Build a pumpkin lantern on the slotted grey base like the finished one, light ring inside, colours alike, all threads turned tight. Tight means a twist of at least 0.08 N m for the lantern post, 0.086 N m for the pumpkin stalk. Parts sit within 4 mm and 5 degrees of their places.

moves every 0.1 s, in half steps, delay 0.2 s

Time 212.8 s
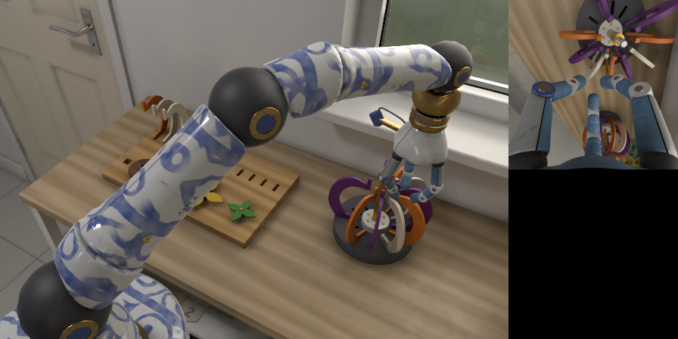C543 R565651406494600496596507526024t500480647i517510646m483510647e497579370

hold
hold
B500503500
B499513500
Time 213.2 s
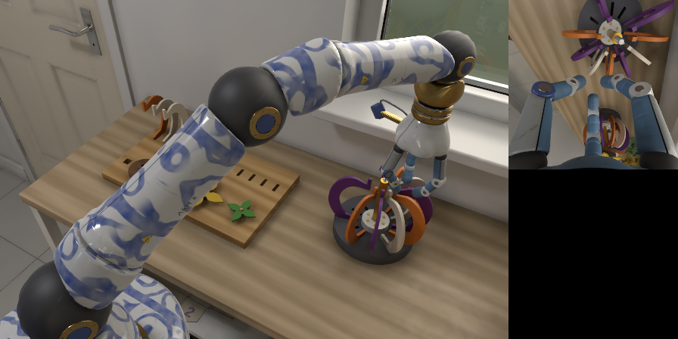C543 R565647406494600496596507526025t500480647i517510647m482510647e497578370

B498526500
B497536500
B497537500
B497531500
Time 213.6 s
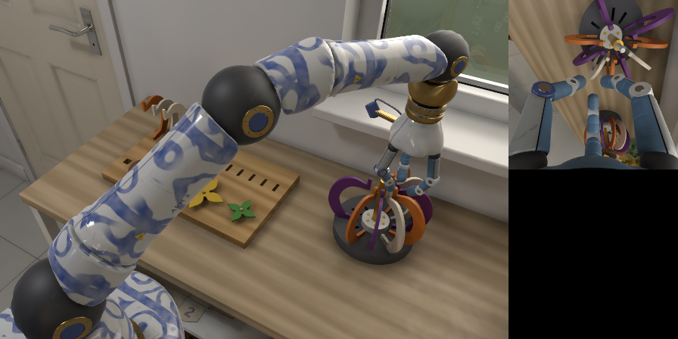C543 R561647408493600496596507526025t500480647i517510647m482510647e493579372

B498519500
hold
hold
hold
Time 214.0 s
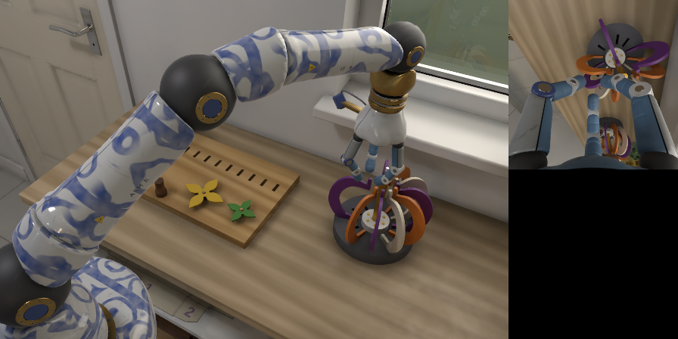C543 R549647414494600496596507526025t500480647i517510647m482510647e481579378

hold
hold
hold
R481502514500488500500
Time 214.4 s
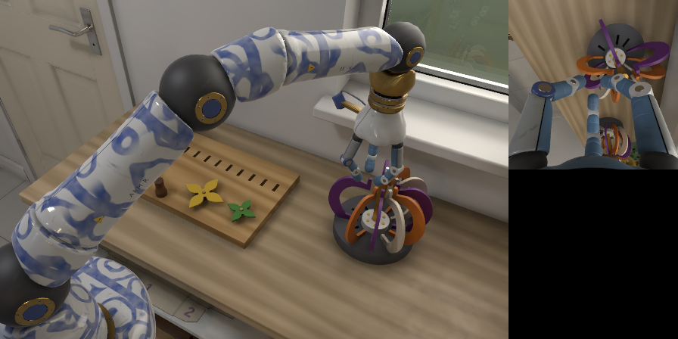C543 R549647414494600496596507526025t500480647i517510647m482510647e481579378

R459502532500474500500
R432504553500458500500
R417506567501448498500
R405506575501442498500
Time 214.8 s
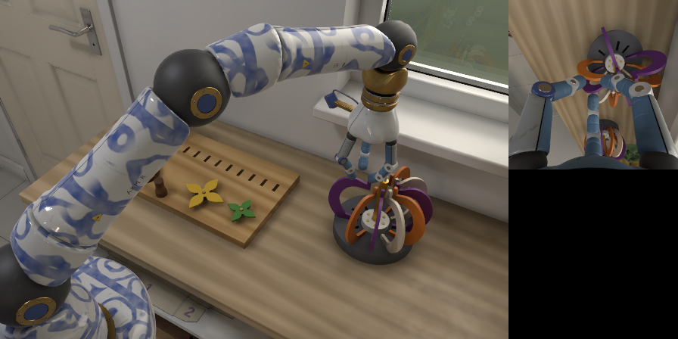C543 R545647417494600496594507534025t500480647i517510647m482510647e478576379

R400506579500438500500
R400506579500436500500
R400508581502436499500
R400506579502438499500
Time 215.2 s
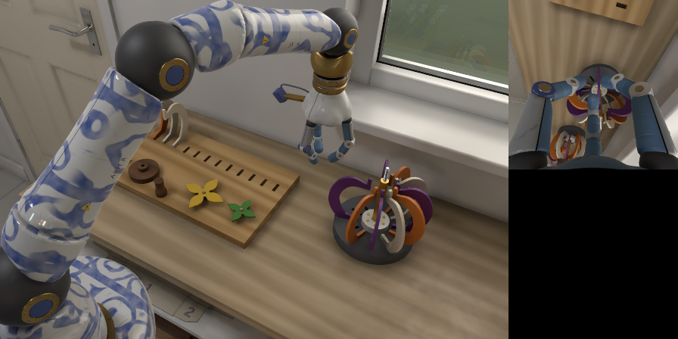C543 R526649431497600495573505569025t500480647i517510647m482510647e468569382

R400508579502438501500
R400506581502436501500
R398508579502436501500
R398508579502436499500
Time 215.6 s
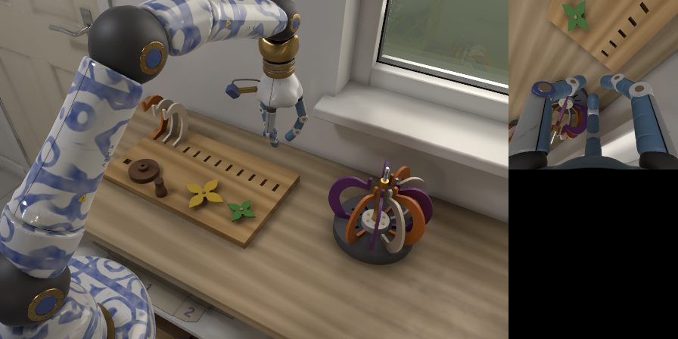C543 R505650448500600496535504594025t500480647i517510647m482510647e459566386

R402508578502438499500
R402506580501438502500
R400508581501438502500
R400508579502438501500
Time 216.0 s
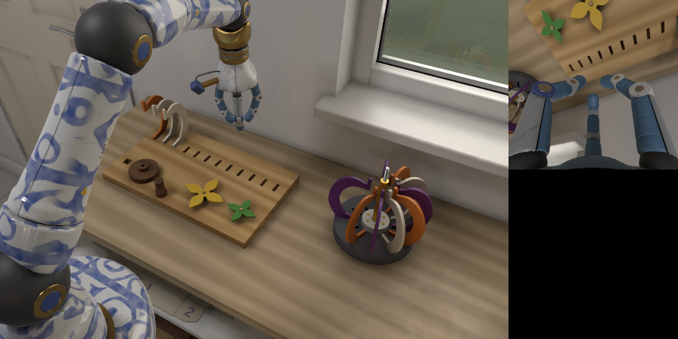C543 R487652462502600497494503600025t500480647i517510647m482510647e453568393

R398508579502436501500
R400506579502436501500
R404508578502440501500
R415506566501448502500
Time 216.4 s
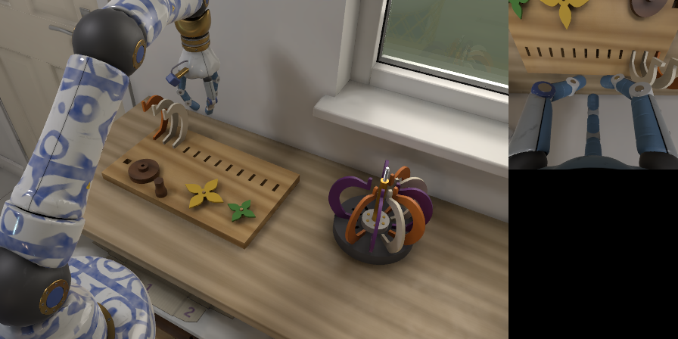C543 R466653479501600499451502587025t500480647i517510647m482510647e448575403

R435508550501460502500
R459514532502474501500
R478522519502484499500
R490516509
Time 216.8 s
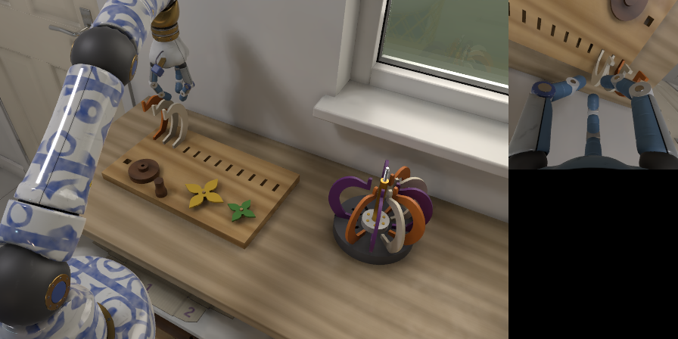C543 R446655494500600499419501558025t500480647i517510647m482510647e441587413

hold
hold
hold
hold
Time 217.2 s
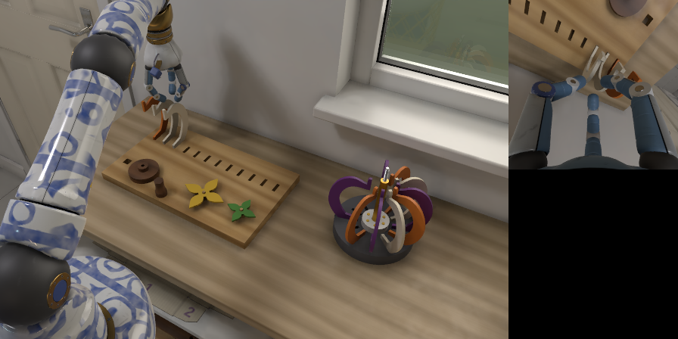C543 R443658497500600500415500552025t500480647i517510647m482510647e439590415

R502514499t500503500i498498500m503498500
R506528498t500505500i496497500m505497500
R506534498
R502530499t500505500i495498500m505497500
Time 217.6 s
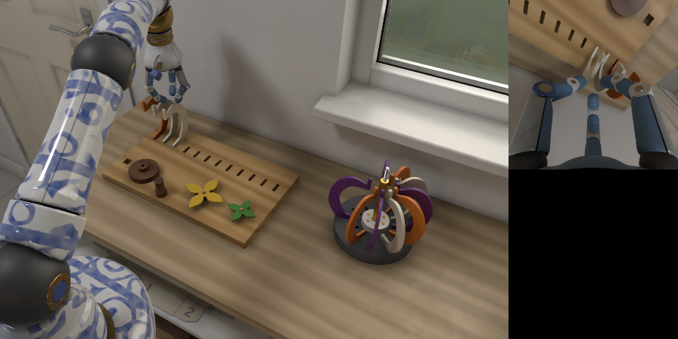C543 R443660497500600500415500553022t500481647i517510647m483509647e440590415

R499518498t500505500i495498500m505497500
Rt500505500i495498500m505497500
Rt500500499i495497500
R500496500t500499499i495496499m500500499
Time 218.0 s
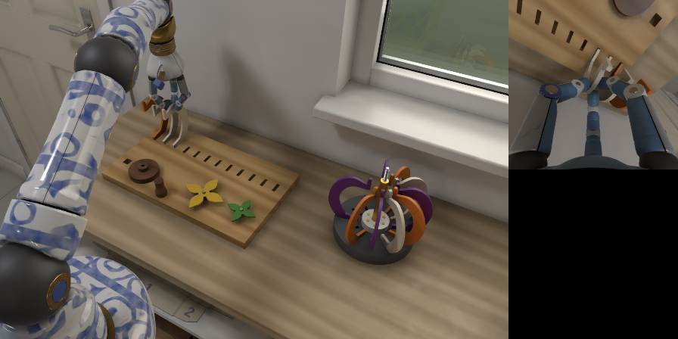C543 R444665496500600500415500553010t500487647i511507647m489507647e440591416

R500476500i495496499
R500454500i495496499
R500442500t500508496i491494494m511493494
R500446500t500517492i483489487m521488487
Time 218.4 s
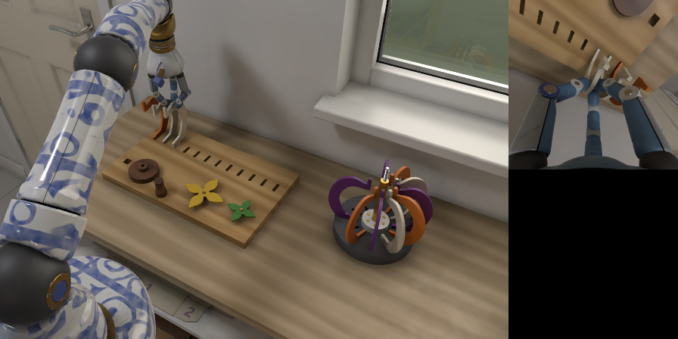C543 R444662496500600500415500553007t500485647i507505647m490506647e440590415

R500466500t500522487i478486480m526484480
Rt500521488i478486481
Ri478486481m521486483
Rt500519489
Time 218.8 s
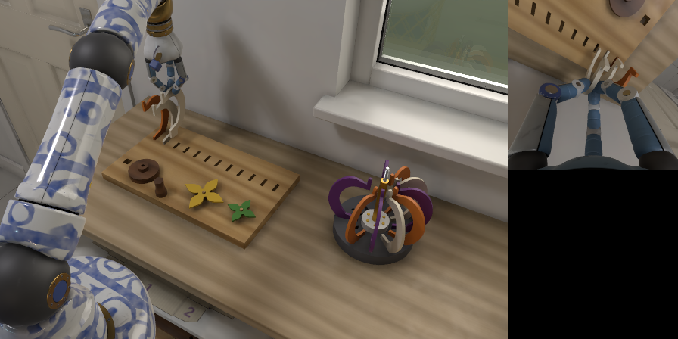C543 R444653497500600500415500553000t500487646i504504645m496504644e439589415

B500499500
B500491500
B501478500
R503498497501500502500 B501463500
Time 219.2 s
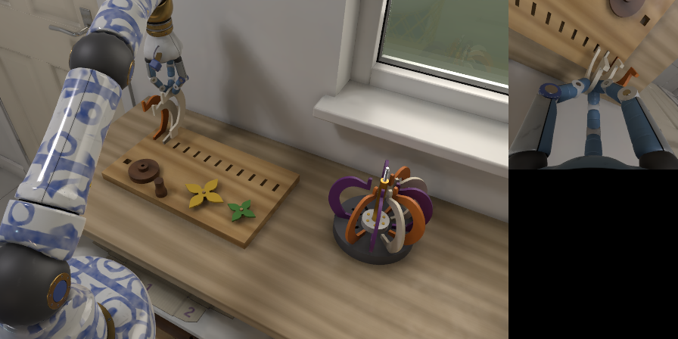C543 R444653496500600500415500553000t500487646i505503645m495504644e439589415

B501454499
B501451499
B501456500
B501466500
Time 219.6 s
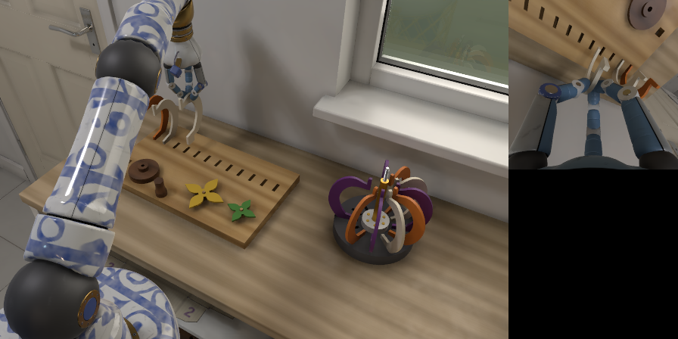C543 R458653488500600500415500553000t500487646i505503645m495504644e451589408

R498500501 B500481500
hold
hold
hold
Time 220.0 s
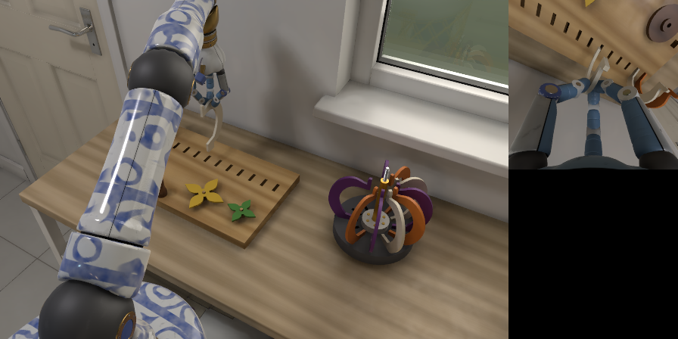C543 R469653482499600500415499553000t500487646i505503645m495504644e464589401

hold
hold
hold
R522500489500492500500
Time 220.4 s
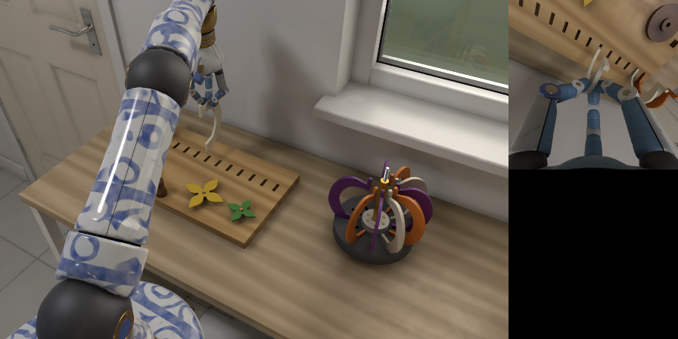C543 R468653483500600500415500553000t500487646i505503645m495504644e464589401

R549500475499480498500
R580498460499468498500
R601498448499460498500
R612498443499454498500
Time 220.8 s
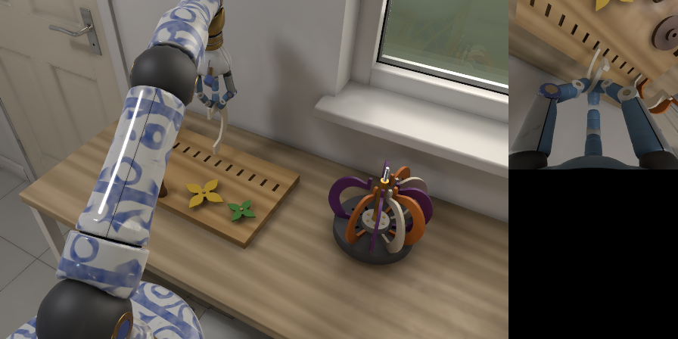C543 R474653480500600500410500544000t500487646i505503645m495504644e466587399

R616498439499452496500
R616500439499452496500
R616500441501454498500
R620500440501458498500
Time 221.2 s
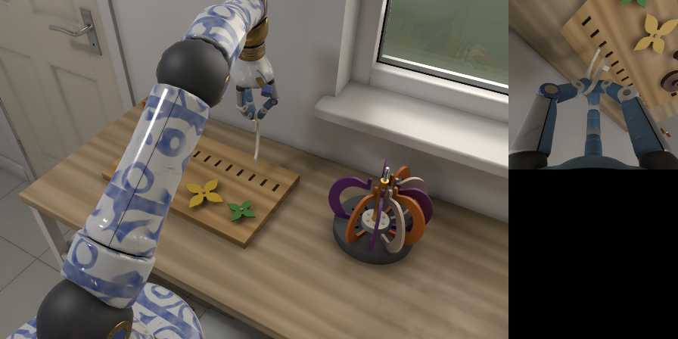C543 R498653468502600501401501513000t500487646i505503645m495504644e478579390

R620498438499462496500
R618498439499470496500
R616500441499480498500
R616500441499488498500
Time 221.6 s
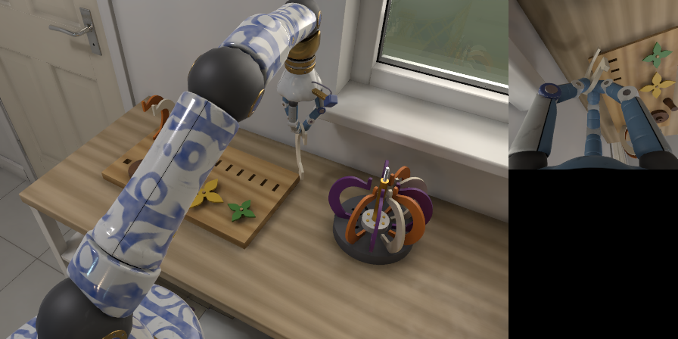C543 R519653457502600502401502487000t500487646i505503645m495504644e490577380

R612502443
R596500451
R576504461
R547514476
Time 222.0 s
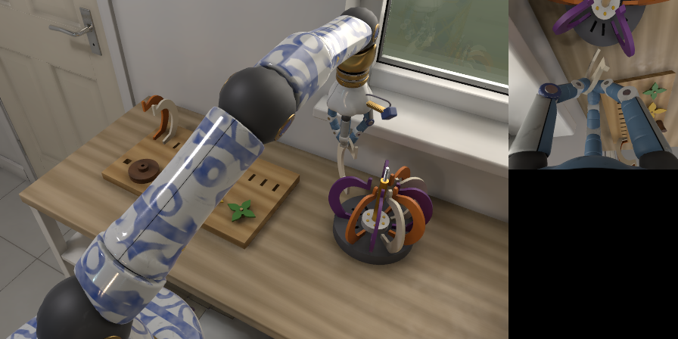C543 R546653444503600503403503477000t500487646i505503645m495504644e500581375

R525524486
R511516495
hold
R500500500
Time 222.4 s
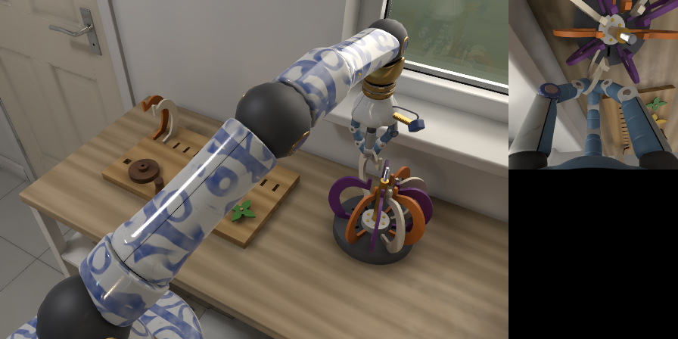C543 R555656440503600503403503477000t500487646i505503645m495504644e505586373

hold
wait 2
R498500499
R496502495500502500500
R493504492500504500500
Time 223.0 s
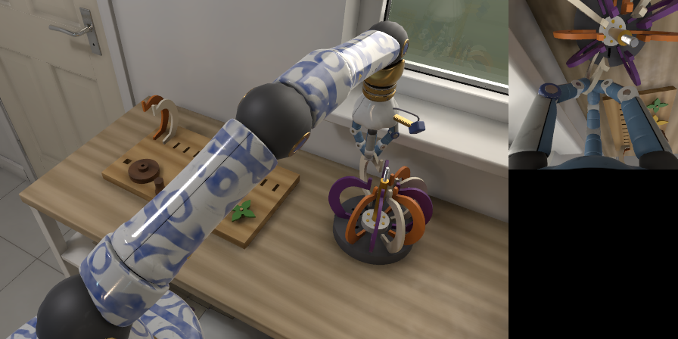C543 R555657440503600503403503477000t500487646i505503645m495504644e505586373

R493504492500506500500
R496506495
R499506498
R500508500
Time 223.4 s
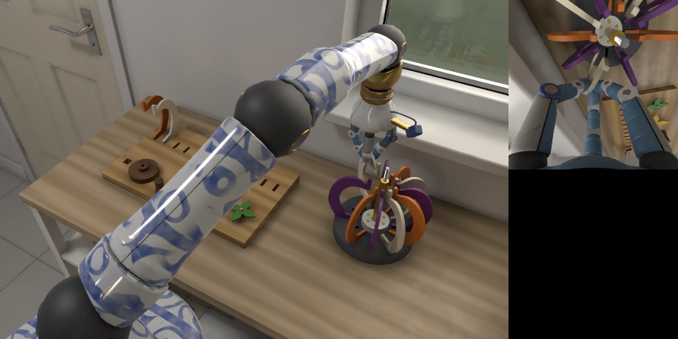C543 R554658438503600502402504479000t500487646i505503645m495504644e504584372

R498510501
R498510501
R500510500501500502500
R502510499
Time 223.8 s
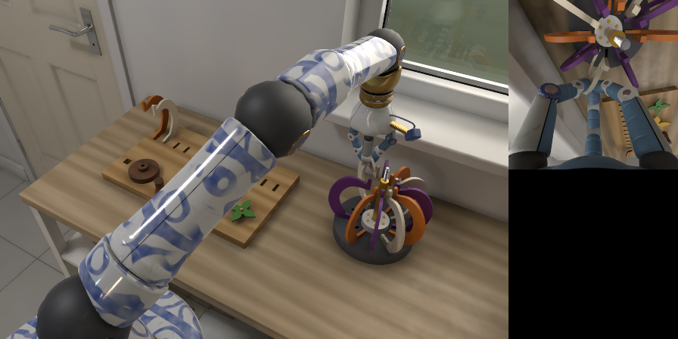C543 R554660438503600502402503480000t500487646i505503645m495504644e505584371

R504510499501500502500
R504508499501500502500
R504508499
R502508499501500502500
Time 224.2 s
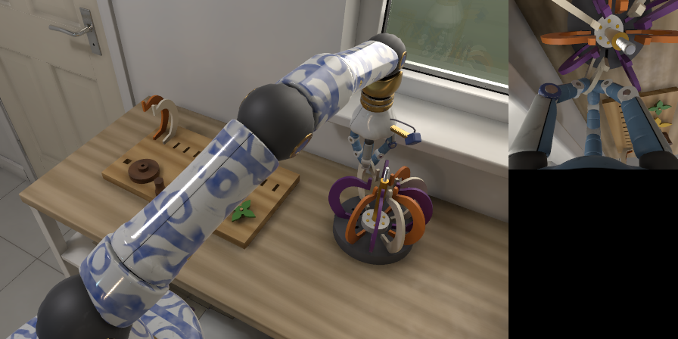C543 R554662438502600503402502480000t500487646i505503645m495504644e505585372

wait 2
Rt500515492i483489487m516490488
Rt500505497i494496496m506496496
Rt500499500i500501500m500501500
Rt500499500i500501500m500501500
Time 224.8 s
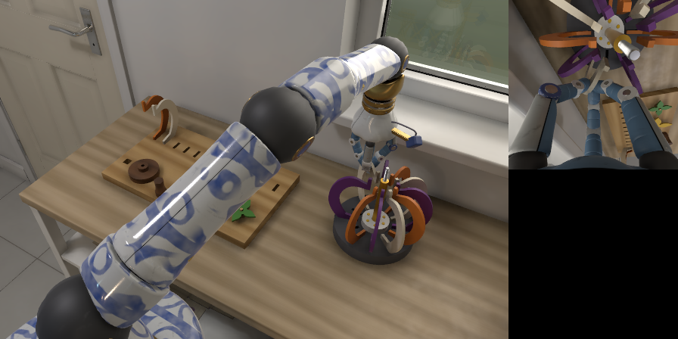C543 R555663438501600503402501480001t500487646i505503645m495504644e506587372

Rt500499499i500501499m499501499
Rt500498500i500501499m499500499
R499494498t500494500i505503499m494503500
R499488498t500492500i509505500m491504501
R500476500t500495501i509504501m491504502
R500468500t500499500
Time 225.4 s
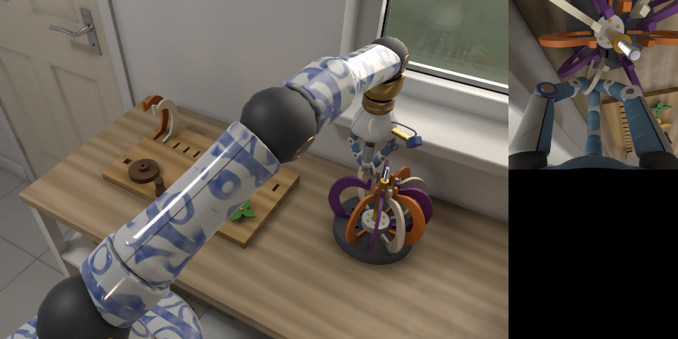C543 R555663438501600503402501480007t500484646i507505646m493506645e506586372

R500464500t500502501
R500466500t500502500i502501500
R500480500m499501500
R500492500
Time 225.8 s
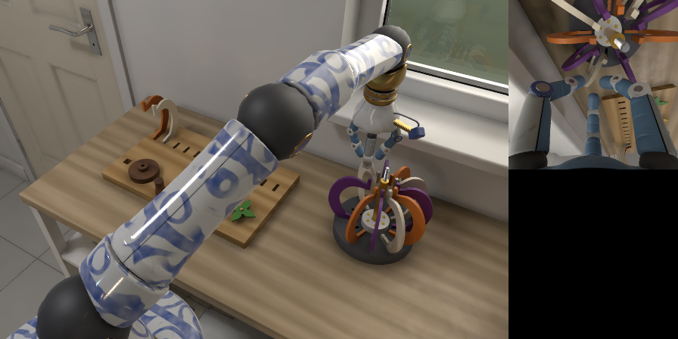C543 R555657438501600503402501480024t500478646i516510646m484510646e505585371

hold
hold
hold
B500502500
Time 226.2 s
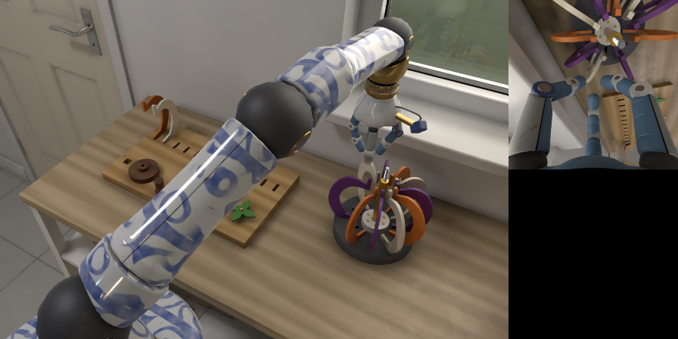C543 R555654438501600503402501480025t500480646i518510646m483510646e505585371

B500509500
B500519500
B500531500
B500541501
B500547501
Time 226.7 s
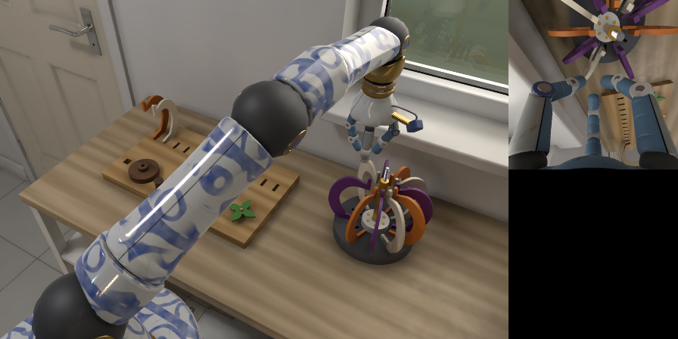C543 R552654439500600503402501480025t500480646i518510646m483510646e502585373

B501552501
B501553500
B500552500
B500547501
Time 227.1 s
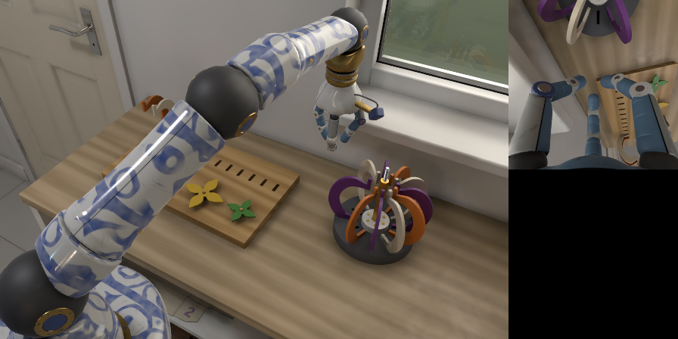C543 R536654450501600503402501480025t500480646i518510646m483510646e486585383

B500540501
B500531500
B500520500
B500509500
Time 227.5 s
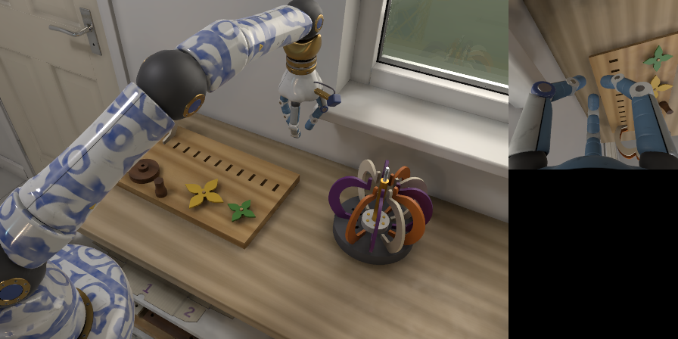C543 R518654460501600503402501479025t500480646i518510646m483510646e469585393

hold
hold
hold
hold
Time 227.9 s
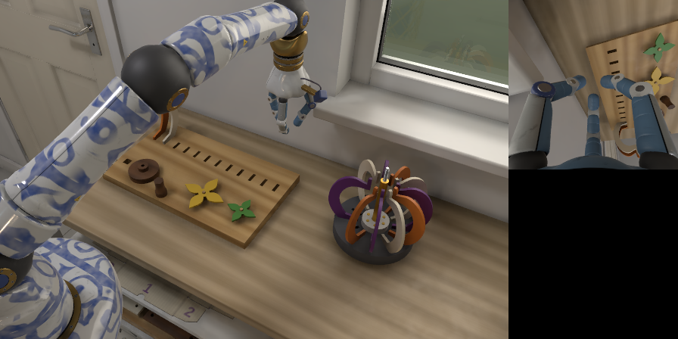C543 R514654463501600503402501480025t500480646i518510646m483510646e464585396

E498500
E483500
E459500
E439500
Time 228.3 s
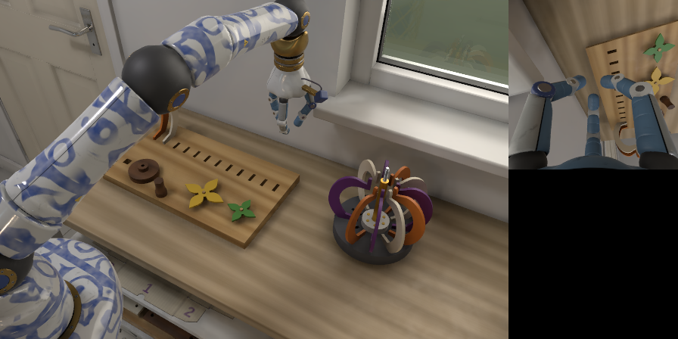C543 R514654463501600503402501479025t500480646i518510646m483510646e464585396

E437500
E456500
hold
hold
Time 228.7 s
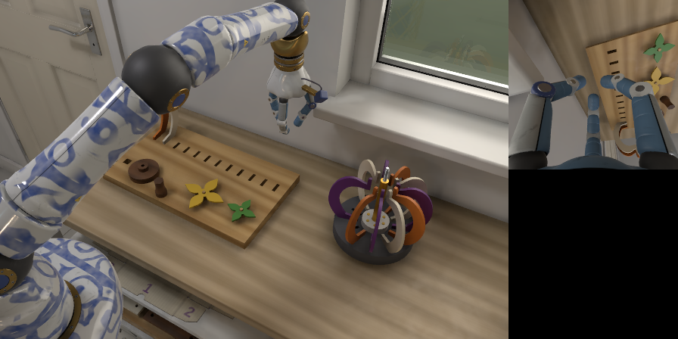C543 R514654463501600503402501479025t500480646i518510646m483510646e464585396

hold
hold
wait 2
R482500509500506500500
R459500521500512500500
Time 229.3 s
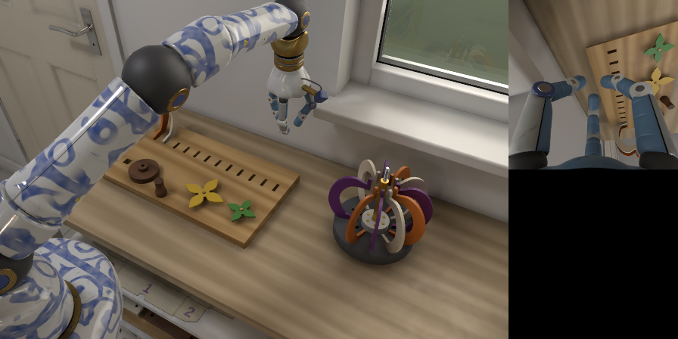C543 R514654463501600503402501479025t500480646i518510646m483510646e464585396

R430500534500518500500
R410500544500524500500
R398500552500528500500
R395500554499530503500
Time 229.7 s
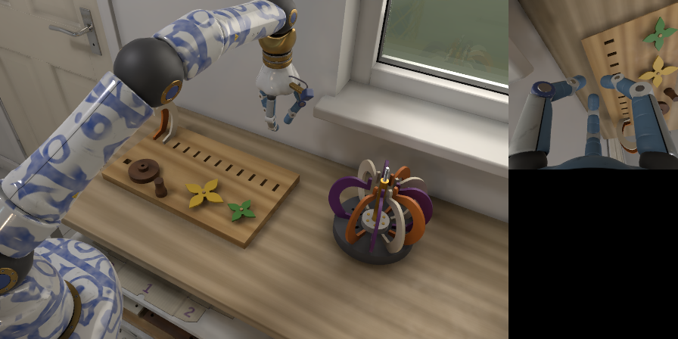C543 R506655466501600503401501487025t500480646i518510646m483510646e461581397

R395500554499530503500
R393500555499530503500
R390500554501530502500
R392500553501530502500
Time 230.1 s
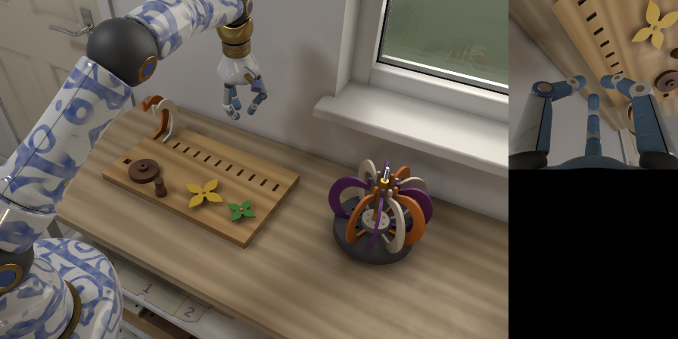C543 R485655477501600502400501508025t500480646i518510646m483510646e451577403

R393500552499528503500
R395500554499528503500
R393500555501530502500
R398502552500528500500
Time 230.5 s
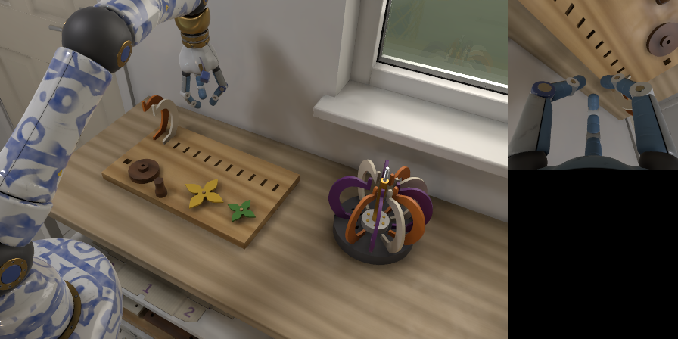C543 R465655487501600501404501527025t500480646i518510646m483510646e441577410

R415500541498524501500
R436504533501518502500
R461512520501512502500
R477520512
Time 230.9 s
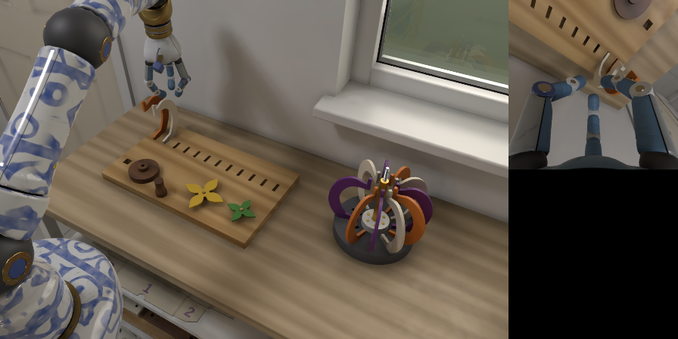C543 R441655498501600499412501547025t500480646i518510646m483510646e430581418

R492516505
hold
hold
hold
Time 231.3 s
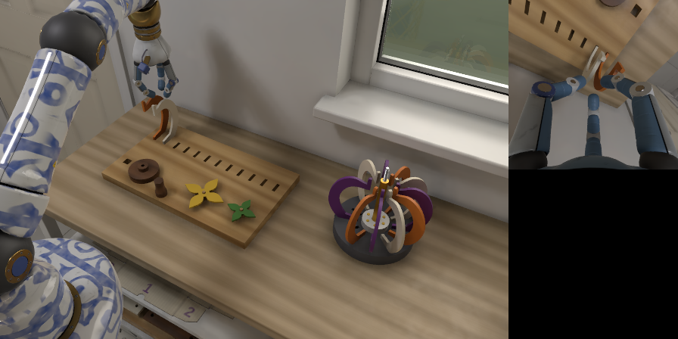C543 R435658501500600500415501552025t500480646i518510646m483510646e428583421

R503514501t500502500i499499500m502499500
R506528499t500505500i497498500m504497500
R506534499500502500500
R502528499t500505500i496498500m504497500
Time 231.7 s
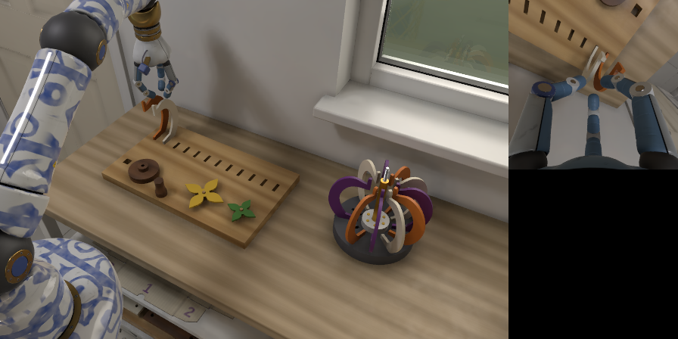C543 R436658501500600500415500552025t500480646i518510646m483510646e428584421

R500516500t500505500i496498500m504498500
Rt500505500i496498500m504498500
Rt500505500i496498500m504498500
R500496500t500499500i496497500m500499500
